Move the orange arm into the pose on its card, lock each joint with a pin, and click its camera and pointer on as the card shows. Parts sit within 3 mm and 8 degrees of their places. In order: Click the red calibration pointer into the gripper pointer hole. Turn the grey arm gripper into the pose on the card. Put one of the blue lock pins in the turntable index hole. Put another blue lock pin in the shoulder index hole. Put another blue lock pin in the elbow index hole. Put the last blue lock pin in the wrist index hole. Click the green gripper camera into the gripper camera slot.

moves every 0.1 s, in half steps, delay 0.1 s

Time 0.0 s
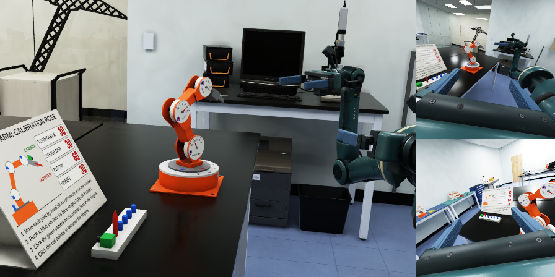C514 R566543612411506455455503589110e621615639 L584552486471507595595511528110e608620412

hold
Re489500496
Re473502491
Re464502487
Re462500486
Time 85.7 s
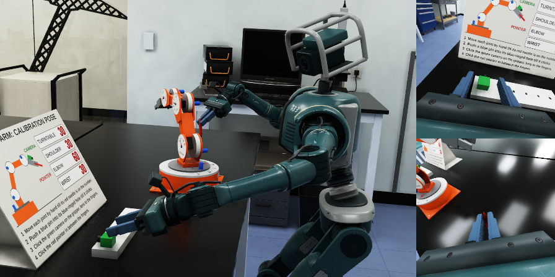C514 R498604742435558450439500579011e589608807 L454621520408537513514500599054e568585547

L487526505e480506506
L488522503e481506507
L493512501e489502504
hold
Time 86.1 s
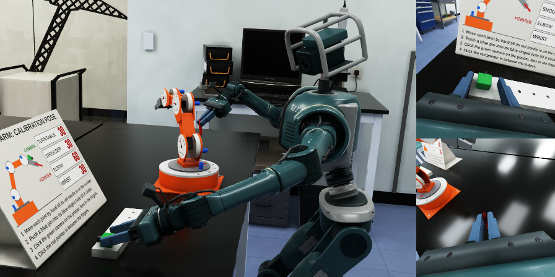C514 R498604742435558450439500579011e588608807 L451626520408537513514500599054e565587548

hold
L500502500500500500460
L500502500500500500460
L500500500500502500460
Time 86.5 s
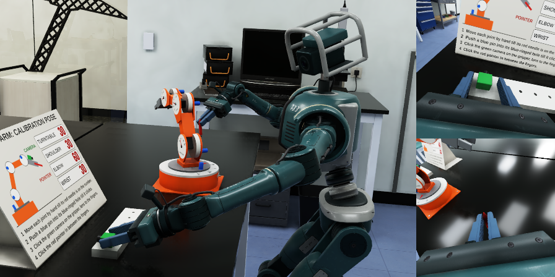C514 R498604742435557450439500579011e589608807 L451627520408537513514500599044e565587548

L500498500500500500460
L500500500500500500500
hold
hold
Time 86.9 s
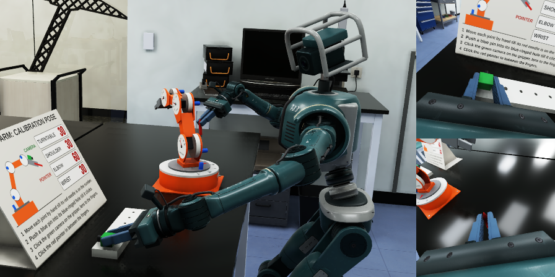C514 R499604742435557450439500579011e589608807 L451626520408537513514500599029e564587548

hold
L500484500
L499466502500502500500
L492452512502512501500
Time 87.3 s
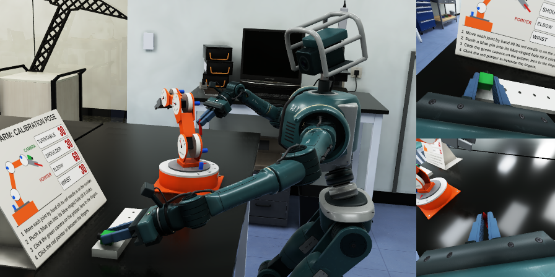C514 R498604742435557450439500579011e589608807 L451623521408537514515500599029e565586548

L483446525504522502500
L476446551505528498500
L475446572503532493500
L484448585496530485500
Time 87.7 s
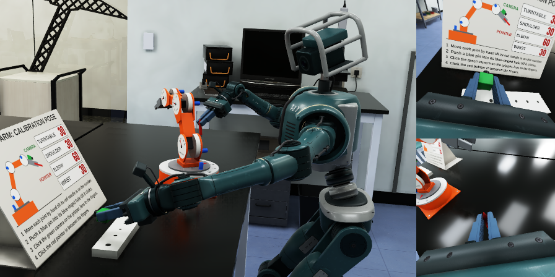C514 R499604742435557450439499579011e589608807 L446611531414538533535497594029e557583551

L499452590490526480500
L516454592486524478500
L526456590484520477500
L531456588482518478500
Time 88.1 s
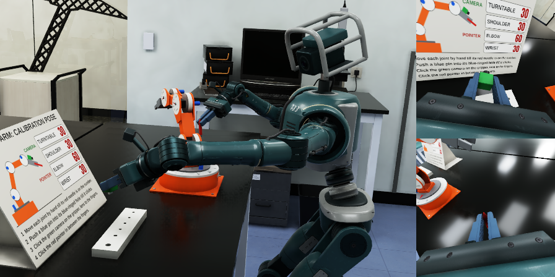C514 R498604742435557450439500579011e589608807 L448601551428555543551499586029e559577551

L534456587479516479500
L534458587480516482500e505470503
L535460590485516486500
L536462592490518493500
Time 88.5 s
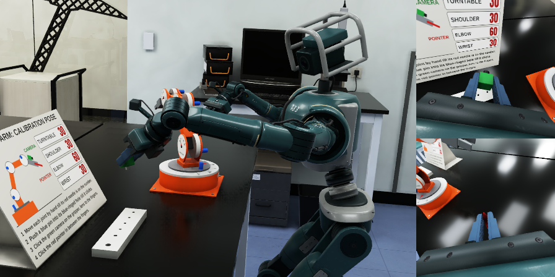C514 R498604742435557450439500579011e588608807 L456591571442570542561503579029e560571551

L536468592497518501500
L538474591503520508500
L537480584508520511500
L522488551507514508500
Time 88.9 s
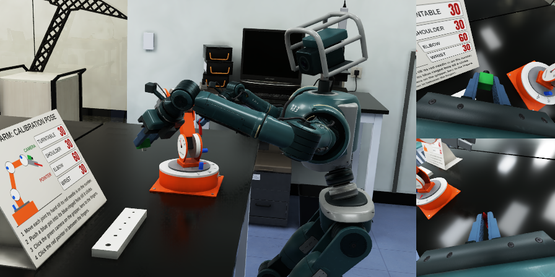C514 R499604742435557450439500579011e588608807 L465585591446568550571506570029e564572550

hold
hold
hold
L500498500
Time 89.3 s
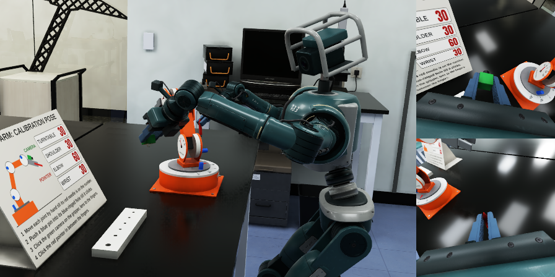C514 R498604742435557450439500579011e588608807 L466585593446566552573506568029e564573549

R500490500e500490500 L500490500e502486501
R500474500e500474500 L500474500e503470499
R500460500e500460500 L500460500e500460500
R500452500e498456499 L500452500e499456502
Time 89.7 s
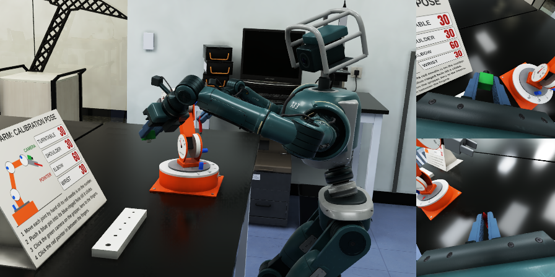C514 R498598742435557450439499579011e588603807 L466579593446566552573506568029e564567549

R500450500e496456500 L500450500e499454502
R500456500e497460501 L500456500e500460500
R500462500e500462500 L500462500e500464500
R500466500e503462499 L500466500e501464498
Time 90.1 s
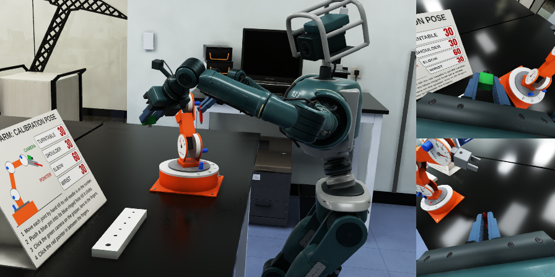C514 R498588742435558450439500579011e588594807 L466569593446566552573506568029e564558550

R500476500e508466502 L500476500e504466497
hold
L500498500
R500498500
